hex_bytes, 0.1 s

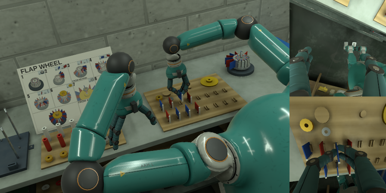R 66 705 1023, 8 100 3, 96 -9 28, 0, tips 0 -8 145, 12 6 147, -12 8 146. L -108 569 634, 0 100 0, 82 0 58, 126, tips 0 75 145, 12 -74 147, -12 -74 147. Base. Camera 777, -7 57 82, 99 13 0

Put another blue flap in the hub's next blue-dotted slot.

8078A67498007F9860FFF800800800800800800800800800800800800800800800000800800800800800800800800800800800800
